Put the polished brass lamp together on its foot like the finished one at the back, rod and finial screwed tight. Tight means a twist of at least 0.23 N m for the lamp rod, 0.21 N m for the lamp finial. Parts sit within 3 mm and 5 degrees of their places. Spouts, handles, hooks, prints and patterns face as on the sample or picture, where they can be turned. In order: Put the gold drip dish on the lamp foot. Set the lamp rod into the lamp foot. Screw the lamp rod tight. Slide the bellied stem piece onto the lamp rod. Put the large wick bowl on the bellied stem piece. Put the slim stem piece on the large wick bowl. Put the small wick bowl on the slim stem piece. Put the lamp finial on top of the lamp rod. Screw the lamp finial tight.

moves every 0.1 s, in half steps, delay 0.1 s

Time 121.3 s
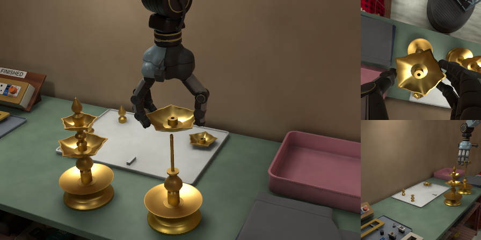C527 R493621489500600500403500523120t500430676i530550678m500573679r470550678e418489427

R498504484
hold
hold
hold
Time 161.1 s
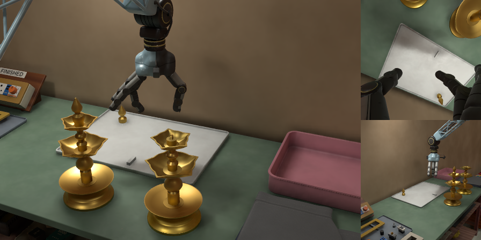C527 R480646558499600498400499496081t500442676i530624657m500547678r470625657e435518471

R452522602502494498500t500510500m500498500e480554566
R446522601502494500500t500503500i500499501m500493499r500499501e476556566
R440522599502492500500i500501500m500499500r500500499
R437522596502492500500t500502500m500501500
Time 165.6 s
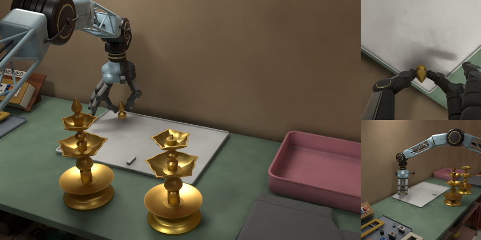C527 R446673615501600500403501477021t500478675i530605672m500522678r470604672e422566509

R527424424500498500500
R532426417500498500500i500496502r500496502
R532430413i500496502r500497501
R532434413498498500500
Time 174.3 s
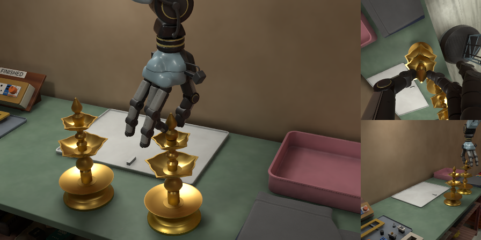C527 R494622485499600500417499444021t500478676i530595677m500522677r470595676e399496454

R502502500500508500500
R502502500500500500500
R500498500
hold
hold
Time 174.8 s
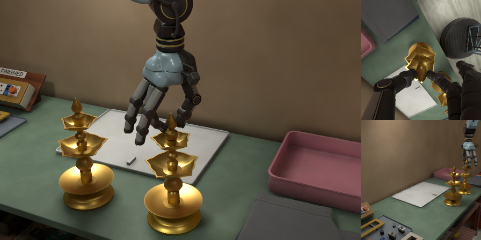C527 R494622485499600500413499451021t500478676i530595677m500522678r470595676e398496456

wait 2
R500502500t500506498m500488496
R500502500500498500500t500499500m500499500
Rm500501500
R500502500500494500500
R502502500500476500500t500499500
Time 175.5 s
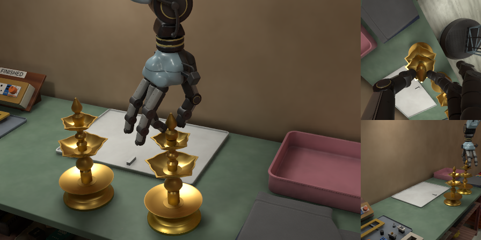C527 R494622485499600500414499449025t500476676i530595677m500524678r470595676e398496455

R502502500500456500500m500501500
R502500498500432500500t500494500i500502499m500504500r500502499
R500500498502414500500t500494500i500516491m500505500r500515492
R500498498502404500500i500522487r500517491
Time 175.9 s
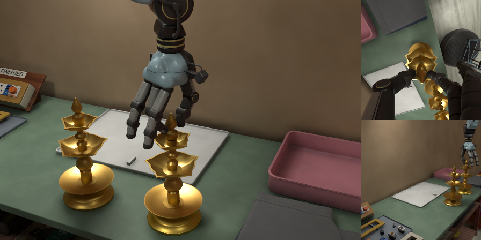C527 R494622485499600499438499422030t500474676i530596676m500527678r470596676e401494450

R500500498502402500500i500522486m500501500r500516490
R502500500502402500500i500515489m500499500r500515490
R502500500502404500500i500508493r500513491
R502498500500404500500i500505496r500509493
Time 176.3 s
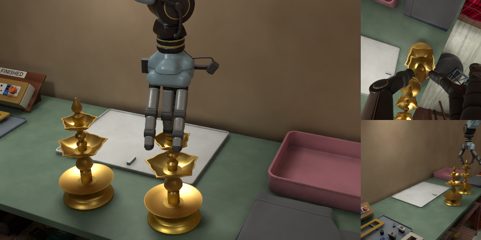C527 R494622485499600500503500400035t500470676i530621661m500529678r470618662e406492444

R500500500500406500500
R500500500502406500500r500503497
R500500500502408500500
R502498500502408500500
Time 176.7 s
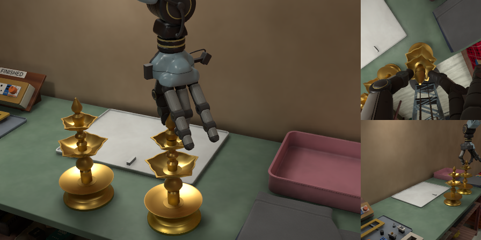C527 R494622485499600499558500419035t500470676i530624657m500528678r470623659e409491440

R500500500500408500500r500503497
R500500500502406500500
R500500500502406500500i500500499
R500498500502408502500
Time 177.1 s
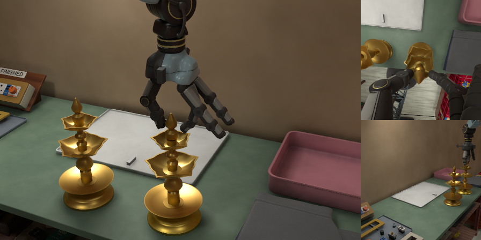C527 R494622485499600499596501472035t500470676i530624657m500528678r470622659e412490436

R500500502500408500500i500501499
R500500500500408500500
R500500500502408500500
R500500500502408500500e507500493
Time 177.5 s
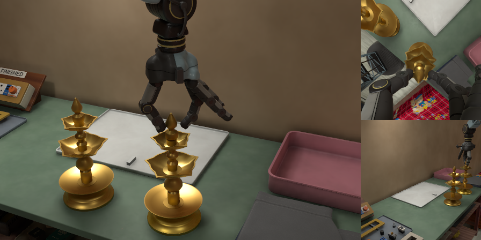C527 R494622486499600499593501537035t500470676i530625656m500528678r470622659e414490433

R500500500502408500500
R498500502500406500500
R500500500500408500500
R500498500502408500500
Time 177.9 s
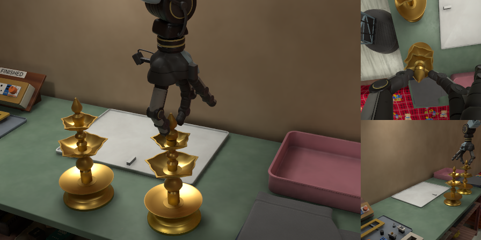C527 R494622486499600500550501586035t500470676i530625657m500528678r470622659e416489431

R498498500502408500500
R498500500502408500500
R500500500500408500500
R500500500500410500500
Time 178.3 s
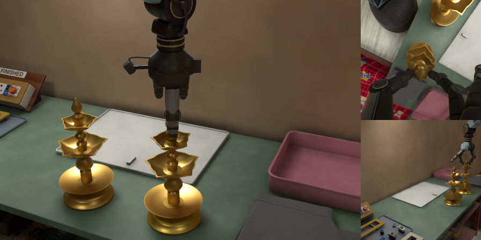C527 R494622486499600500487500599035t500470676i530625657m500528678r470622659e418489428

R500500498500412500500
R500500498502412500500
R498500500502410500500
R498500500502410500500
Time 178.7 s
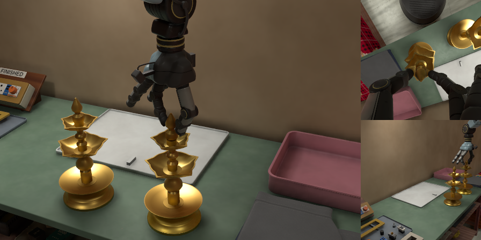C527 R494622486499600500425499566035t500470676i530625657m500528678r470622659e420489425

R498500498500410500500
R500500498500430500500
R500500500500464500500
hold
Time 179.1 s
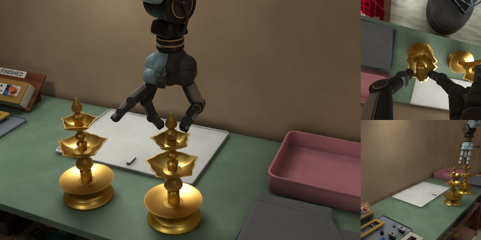C527 R494622486499600499402499520035t500470676i530625657m500528678r470622659e421489423

hold
hold
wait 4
R498500500500502500500t500504500m500497500r500503497
R498498500500504500500t500505500m500495500
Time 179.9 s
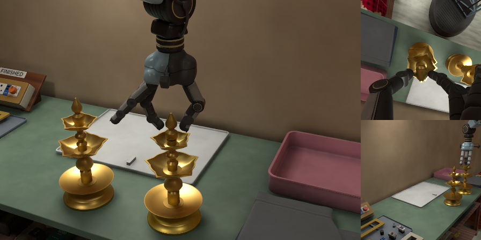C527 R494622486499600499401499516035t500470676i530625657m500528678r470622659e421489423

R498498498500504500500t500505500
R498496498500504500500t500505500m500495500r500503497
R498498498500506498500t500505500m500495500
R496498500500508498500t500500499m500495500
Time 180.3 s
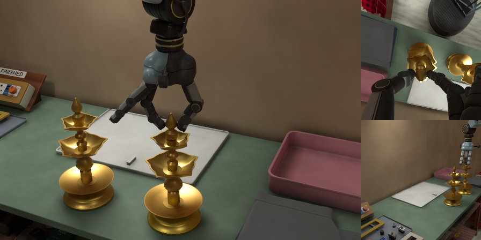C527 R493622485499600499402499519025t500475676i530625657m500523678r470621660e421489423

R496498500500524500500t500504498i500499501m500496498r500503497
R498498500500544500500t500510496i500494505m500488495r500500499
R500498500500566500500t500517494i500493506m500482492r500497503
R500498500500580500500i500492506m500481492r500494505
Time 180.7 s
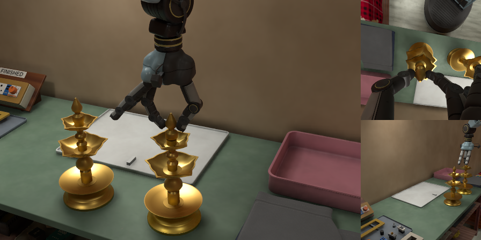C527 R493622485500600500406500535023t500474676i530623658m500521678r470620661e420489423

R500498500500588500500t500516494i500492506r500494505e489500515
R500498502500592500500i500492506r500493505
R498498502500592500500i500492505r500494504
R500498500500592500500t500515495i500492505r500496503
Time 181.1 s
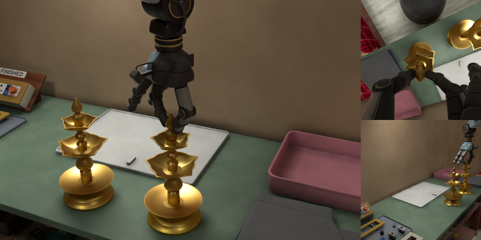C527 R493622486500600500442500582021t500476676i530613666m500520677r470612667e418489426

R500498502500592500500i500492505r500495503
R500498502500592500500i500492505
R500498500500592500500i500492505r500498501
R500498502500592500500i500493504r500497501
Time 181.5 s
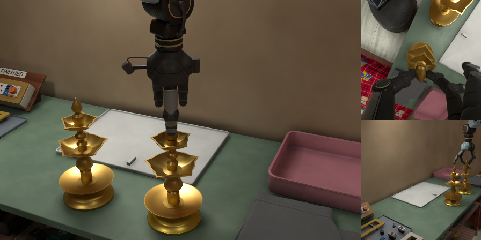C527 R493622485500600500505500600021t500476676i530604672m500520677r470606672e417489428

R500498502500592500500
R500498500500592500500r500496502
R500498500500592500500r500494503
R500498500500594500500
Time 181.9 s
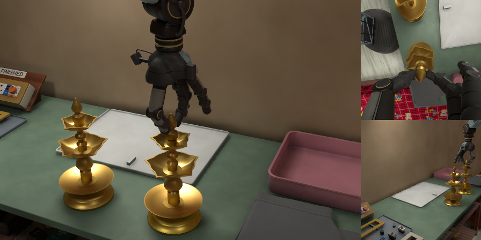C527 R493622485500600500565500576021t500476676i530597676m500520677r470602673e415489430

R500498500500594500500e486502519
R500498500500592500500i500499500r500497501
R500498500500592500500
R502498500500592500500
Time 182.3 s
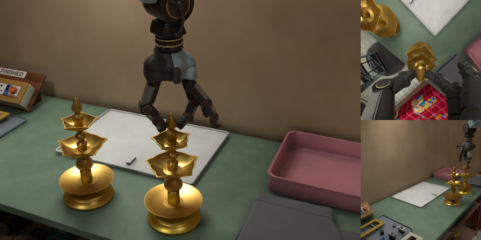C527 R493622485500600500599500512021t500476676i530596676m500520677r470596676e412489434

R502498500500592500500i500498500r500499500
R500498500500592500500
R500498500500592500500
R500498500500592500500
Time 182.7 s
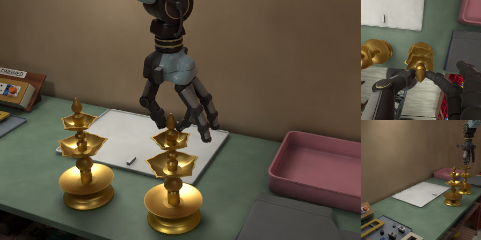C527 R493622485500600500590500456021t500476676i530594676m500521677r470595676e410490436

R500498500500592500500
R500498500500592500500
R500498498500592502500
R500498498500594502500
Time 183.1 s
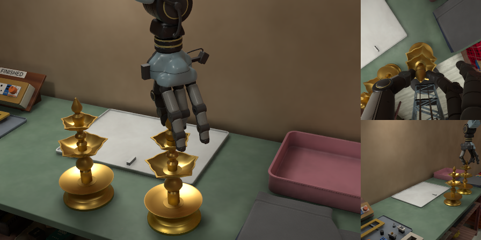C527 R493622485500600500544500410021t500476676i530594676m500521677r470595676e407490439

R500498498500596500500e479508528
R500498500500596500500
R498498500500596500500
R500498500498596500500
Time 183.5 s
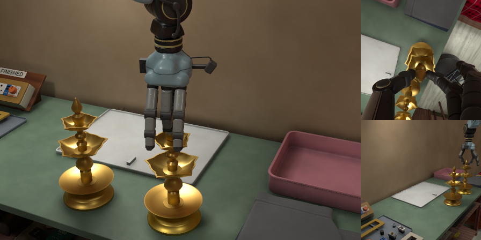C527 R493622485500600500478500402021t500476676i530594676m500521677r470595676e404492445

R498498500498598500500
R498498500500596500500
R498498498500568500500
R498498500500530500500
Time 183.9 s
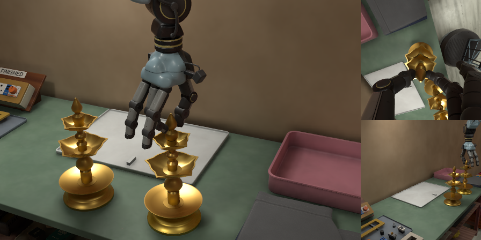C527 R493622485500600500421500439021t500476676i530594676m500521677r470595676e400494451

hold
hold
Rt500509497m500488496e495502506
Rt500502500m500498500
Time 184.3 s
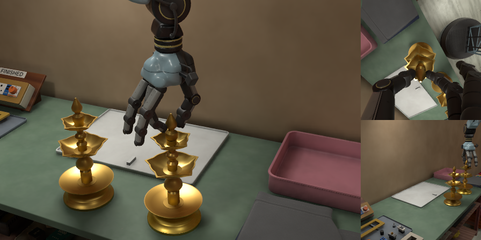C527 R493622485500600500413500450021t500476676i530594676m500521677r470595676e398495453

R500498498500496500500t500499500m500501500e491506513
R500500498500492500500e491506513
R498500500500476500500t500499499m500501499
R500500498500456500500
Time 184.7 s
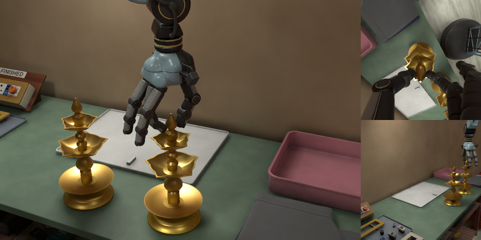C527 R493622485500600500415500447025t500474676i530594676m500522678r470595676e397496455

R500500498500430500500t500496500i500504498m500504500r500504498
R500500500500412500500t500495500i500516492m500505501r500514493
R500498500500404500500i500520489r500520489
R502498498500404500500t500498500i500516490r500517490
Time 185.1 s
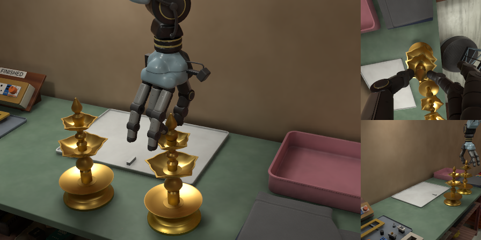C527 R493622485500600500445500416031t500471676i530599674m500525677r470600674e400494450

R502500498500404500500i500515489r500515489
R502500500500404500500t500501500r500511492
R502498500502406500500r500508494
R500498500502408500500i500504497
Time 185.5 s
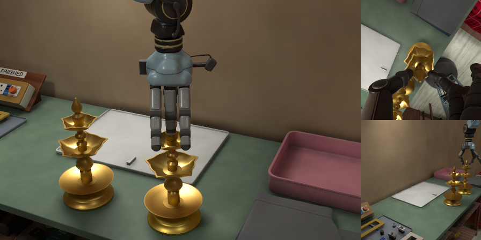C527 R493622485500600499519499402035t500469676i530621660m500527678r470622659e406491442

R500500500500408500500i500503498r500501499
R500500500500406500500r500501499
R502500500500406500500
R502500498500408500500r500503497
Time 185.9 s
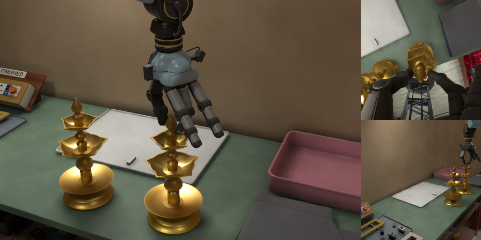C527 R493622485500600499570500429034t500470676i530625657m500527678r470622659e408490439

R500500500500408500500
R500500502500408500500
R500498502502406500500r500503497
R500498500502406500500e507498489
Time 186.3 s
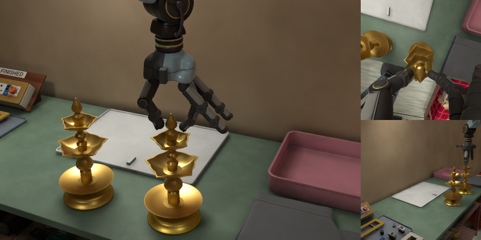C527 R494622485500600499600500495034t500470676i530625657m500527678r470622659e412489434

R500500500500408500500
R498500502500408500500
R500500500500408500500
R500500498500408500500
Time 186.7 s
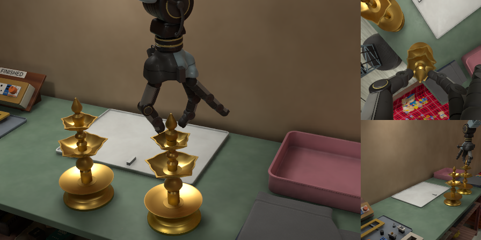C527 R493622486500600500586500551034t500470676i530625657m500527678r470622659e413489433

R500500500500408500500
R498500502500410500500
R500498500500410500500
R498500500500410500500
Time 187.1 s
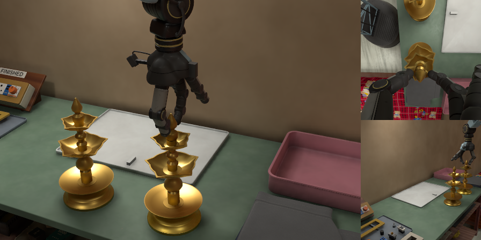C527 R493622486500600500537500593034t500470676i530625657m500527678r470622659e415489430

R500500500500410500500
R500500500500412500500
R500500500500412500500
R498500498500410500500
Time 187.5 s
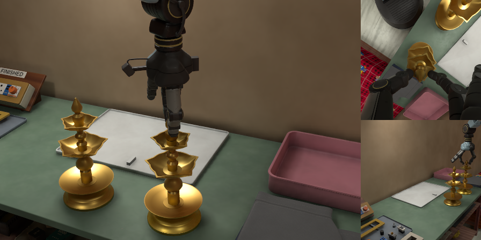C527 R493622486500600500466500594034t500470676i530625657m500527678r470622659e417489427

R498500498500410500500
R500500498500412500500
R500500500500412500500
R500500500500410500500
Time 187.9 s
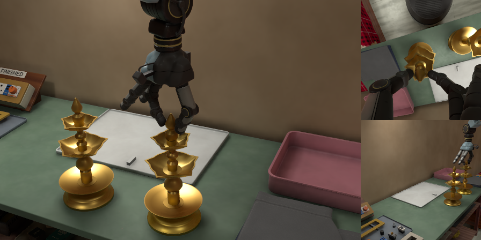C527 R493622485500600500421500562034t500470676i530625657m500527678r470622659e419488425

R498500500500420500500e502500496
R500500498500452500500
R500500500
hold
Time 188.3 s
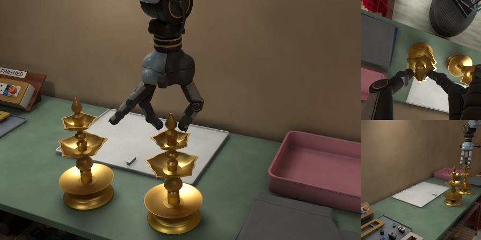C527 R493622485500600499401500513034t500470676i530625657m500527678r470622659e420488424

hold
R500500500500504500500t500503500m500498500r500502498
R500500500500506500500t500506500m500495500
R500498500500506500500
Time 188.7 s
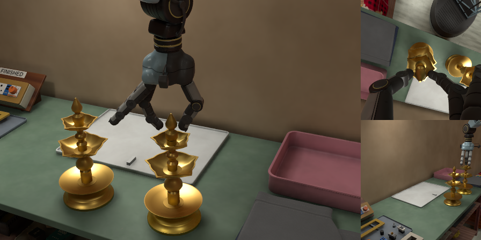C527 R493622485500600499401500515032t500471676i530625657m500527678r470622660e419488424

R500498500500506500500t500506500m500495500r500503497
R500498500500506500500t500500499m500495500
R498500500500508500500t500500499m500495500
R498500500500524500500t500507498i500499501m500493498r500503498
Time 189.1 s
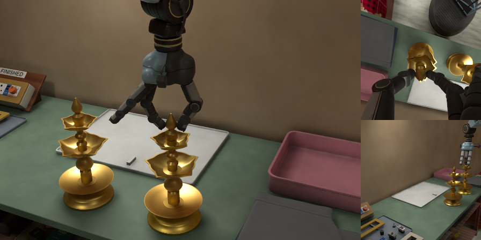C527 R493622485500600499402500519025t500474676i530625657m500522679r470621660e419488424

R500500500500546500500t500513496i500495504m500486494r500499501
R502500500500568500500t500518494i500492507m500480491r500495504
R500500502500582500500i500493506r500492506
R500498502500588500500i500492506m500479492r500492506
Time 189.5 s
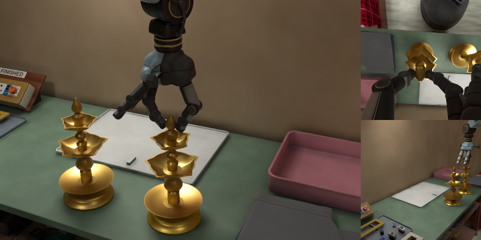C527 R493622485500600500411500546022t500475676i530620661m500520678r470620661e419488425

R500498502500590500500i500491506r500492506
R500498502500590500500i500493505r500492505
R500498502500590500500i500492505r500492505
R500498502500590500500i500492505r500494504
